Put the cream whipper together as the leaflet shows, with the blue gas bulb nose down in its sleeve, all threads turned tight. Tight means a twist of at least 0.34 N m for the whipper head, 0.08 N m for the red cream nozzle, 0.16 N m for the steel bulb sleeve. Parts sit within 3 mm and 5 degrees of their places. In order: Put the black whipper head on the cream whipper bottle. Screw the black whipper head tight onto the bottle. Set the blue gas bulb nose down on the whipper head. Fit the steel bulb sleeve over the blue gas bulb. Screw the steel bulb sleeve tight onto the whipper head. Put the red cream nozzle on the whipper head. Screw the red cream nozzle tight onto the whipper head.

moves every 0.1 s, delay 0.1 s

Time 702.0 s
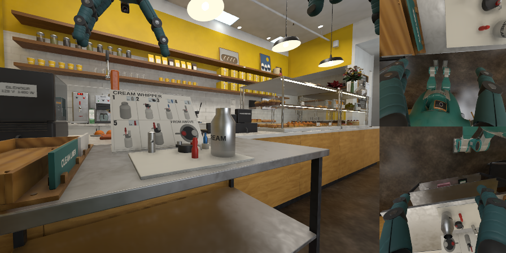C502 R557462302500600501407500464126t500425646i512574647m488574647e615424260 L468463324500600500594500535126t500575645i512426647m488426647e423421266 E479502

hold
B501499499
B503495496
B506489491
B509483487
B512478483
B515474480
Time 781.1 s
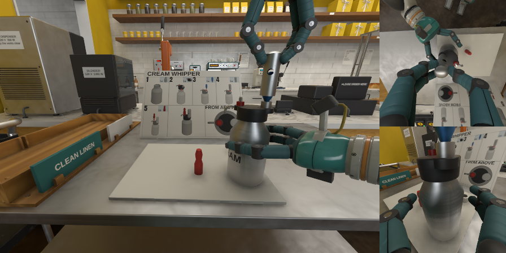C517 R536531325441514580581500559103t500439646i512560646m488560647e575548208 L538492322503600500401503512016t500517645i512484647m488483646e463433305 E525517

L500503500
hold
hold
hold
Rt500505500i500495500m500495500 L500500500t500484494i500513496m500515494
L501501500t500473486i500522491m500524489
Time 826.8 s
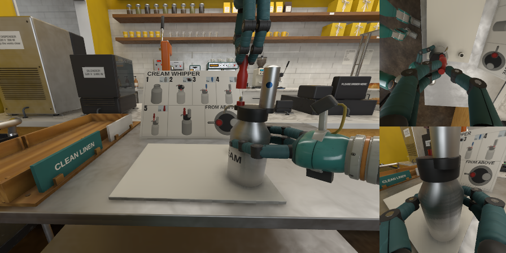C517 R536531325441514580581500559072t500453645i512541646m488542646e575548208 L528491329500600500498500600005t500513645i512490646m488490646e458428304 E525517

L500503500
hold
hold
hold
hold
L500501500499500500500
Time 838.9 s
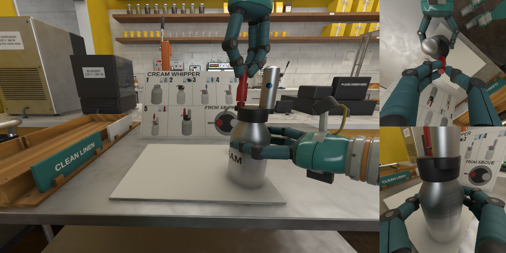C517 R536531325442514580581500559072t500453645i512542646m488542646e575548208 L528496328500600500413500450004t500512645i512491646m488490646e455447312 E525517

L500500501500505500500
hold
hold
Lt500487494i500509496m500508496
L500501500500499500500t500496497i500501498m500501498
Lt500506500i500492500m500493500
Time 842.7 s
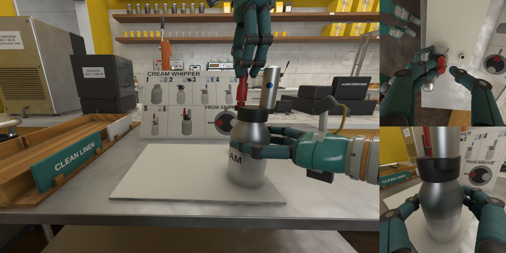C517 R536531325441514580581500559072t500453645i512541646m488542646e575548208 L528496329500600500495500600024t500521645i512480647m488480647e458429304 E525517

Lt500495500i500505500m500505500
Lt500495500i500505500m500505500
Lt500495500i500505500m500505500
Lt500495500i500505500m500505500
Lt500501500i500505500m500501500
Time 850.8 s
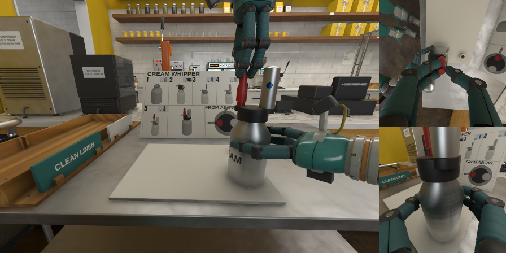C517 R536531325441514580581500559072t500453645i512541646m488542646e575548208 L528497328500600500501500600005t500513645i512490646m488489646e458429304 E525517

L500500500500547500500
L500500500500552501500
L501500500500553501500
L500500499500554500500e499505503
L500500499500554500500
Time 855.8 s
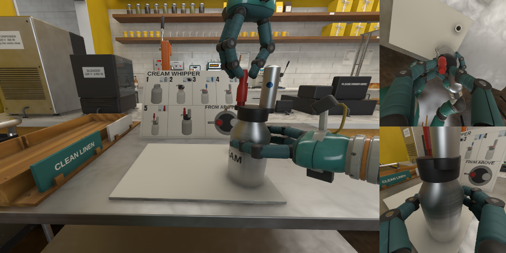C517 R536531325441514580581500559072t500453645i512541646m488542646e575548208 L529497328500600500595500532024t500521645i512480647m488480646e457436308 E525517

Lt500495500i500505500m500504500
L500500500i500505500
Lt500495500i500505500m500504500
Lt500495500i500505500m500504500
Lt500495500i500505500m500504500
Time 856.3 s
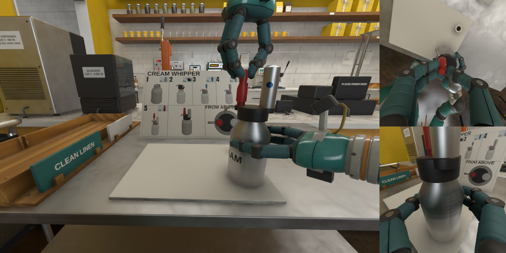C517 R536531325441514580581500559072t500453645i512541646m488542646e575548208 L529497328500600500594500533013t500515645i512486647m488484646e457436308 E525517

Lt500501500i500505500m500504500
Lt500501500i500505500m500504501
Li500501499m500505500
L500500500500501500500t500494498i500504498m500503499
L500500500500510500500t500484493i500511495m500509495
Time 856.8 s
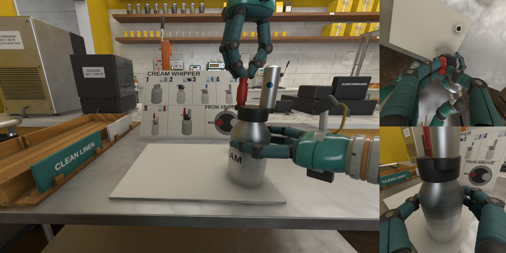C517 R536531325441514580581500559072t500453645i512541646m488542646e575548208 L528497328500600500594500533009t500515646i512490647m488489647e457436308 E525517

L500500500500520500500t500479490i500514493m500512493e500500500
L500500499500533500500t500481491i500513495m500513494
L500500499500544500500
L499500499500550500500i500510496m500514494
L499500499500550500500
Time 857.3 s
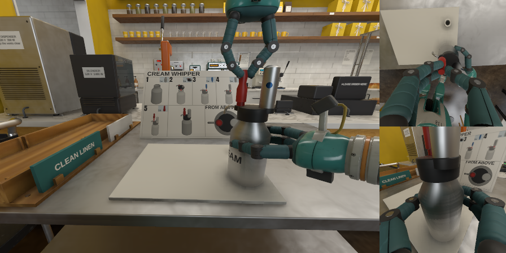C517 R536531325441514580581500559072t500453645i512541646m488542646e575548208 L529497328500600500598500478003t500511645i512494645m488489646e457437308 E525517

L499500499500551500500t500482490i500510495m500515493
L499500500500551500500t500480490i500512495m500516493e499504502
L499500500500550500500t500478488i500513494m500518491
L499500500500551500500t500477487i500514493m500519490
L499500500500551501500t500476487i500515493m500520490
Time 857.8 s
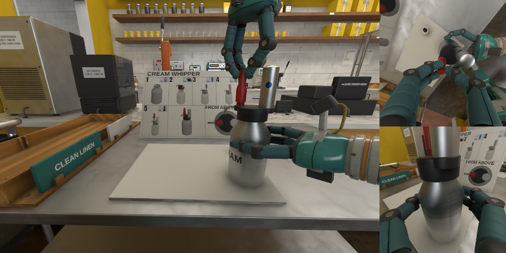C517 R536531325441514580581499559072t500453645i512541646m488542646e575548208 L528497328500600500540500408002t500511645i512494645m488489646e456441310 E525517

L499500500500551501500
L499500500500550500500t500479489i500514494m500518492
L499500500500548500500t500477487i500516492m500520490
L499501501500539501500m500519491e500501500
L499501500500528501500i500520490
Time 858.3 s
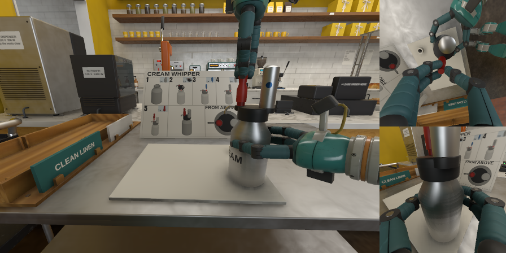C517 R536531325442514580581500559072t500453645i512541646m488542646e575548208 L528497328500600500454500411002t500510644i512491647m488491646e455445312 E525517

L500501500499515500500m500517491
hold
Lt500478488i500523489
hold
Lt500483492i500518492m500512494
Lt500494498i500506498m500504498
Lt500501500i500499500m500499500
Lt500502500i500498500m500497500
Lt500503500i500497500m500496500
Lt500504500i500496500m500494500
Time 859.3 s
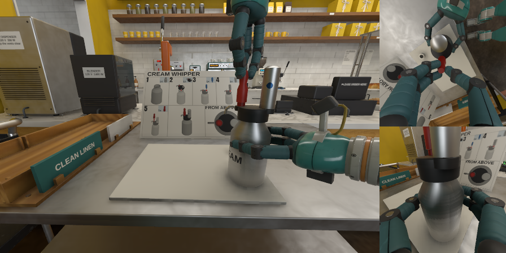C517 R536531325442514580581500559072t500453645i512541646m488542646e575548208 L528497328500600500438500422005t500512645i512488647m488492646e455445312 E525517

L500500501t500509500i500490500m500488501
L500495501t500510501m500489501
L500487500t500506501i500495500m500493501
L501476499t500501501i500499500
L501469499t500499500
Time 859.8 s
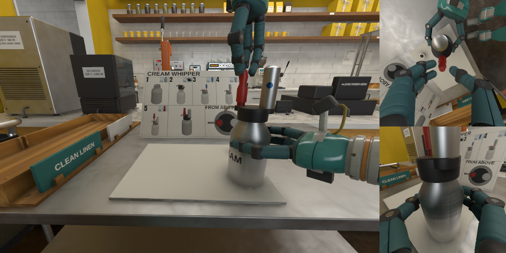C517 R536531325441514580581500559072t500453645i512541646m488542646e575548208 L528495328500600500438500422026t500522645i512479647m488480647e455444311 E525517

L500465500
L500467500
L500474500
L500483499
L500492500
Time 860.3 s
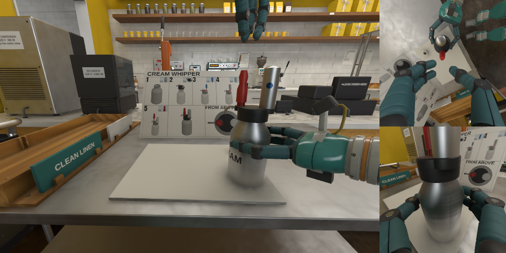C517 R536531325441514580581500559072t500453645i512541646m488542646e575548208 L528478328500600500438500422024t500521645i512480647m488480647e458437308 E525517

hold
hold
L500500500
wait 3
R500500500500500499500t500522498i500483497m500483498
Rt500501500i500500501m500500501
Rt500498500i500501500m500501500
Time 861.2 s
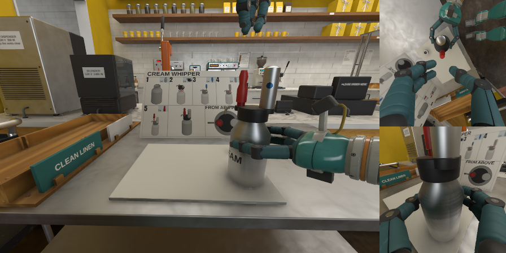C517 R536531325442514580581499559073t500452645i512542646m488543646e575548208 L528476328500600500438500422024t500521645i512480647m488480647e458436307 E525517

Rt500497500i500502500m500502500
Rt500497500i500502500m500503500
R500500499t500493500i500509500m500508500
R504499494t500487500i500517500m500516500
R509498488t500491500i500514500m500513500
R516496479500500501500
R522495471t500499500
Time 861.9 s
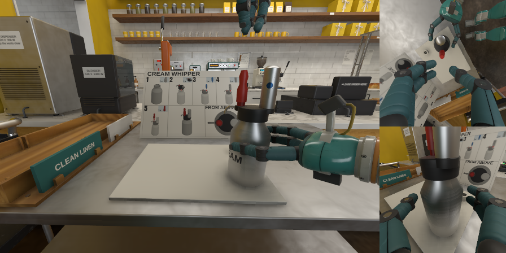C517 R538530323442515580581499559101t500440645i512558647m488558647e577548206 L528476328500600500438500422024t500521645i512480647m488480647e458436307 E525517

R524495468
R523494469
R518496476
R512497484
R506499492
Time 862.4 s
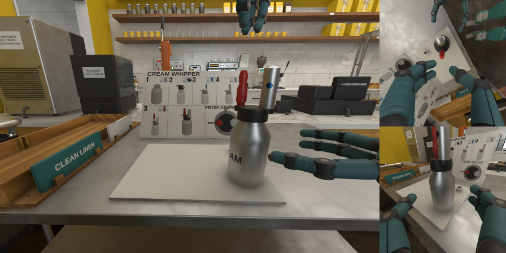C517 R549528307442514580581500559104t500439645i512560647m488560647e584548191 L528476328500600500438500422024t500521645i512480647m488480647e458436308 E525517

hold
R500500500
hold
hold
hold
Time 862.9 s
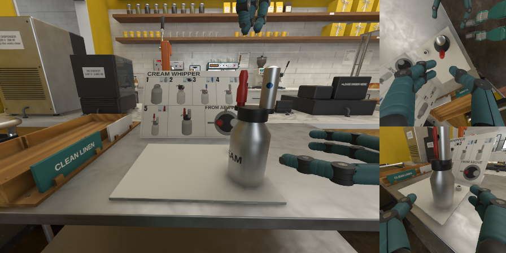C517 R550527305441514580581500559104t500439645i512560647m488560647e585548189 L528476328500600500438500422024t500521645i512480647m488480647e458436307 E525517

hold
hold
hold
hold
hold
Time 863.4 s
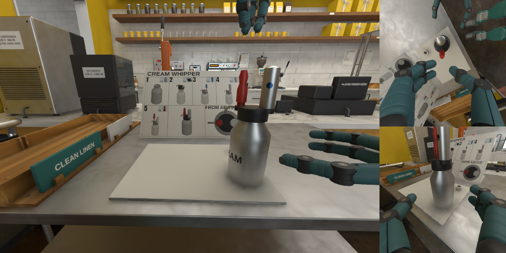C517 R550527305441514580581500559104t500439645i512560647m488560647e585548189 L528476328500600500438500422024t500521645i512480647m488480647e458436307 E525517

done
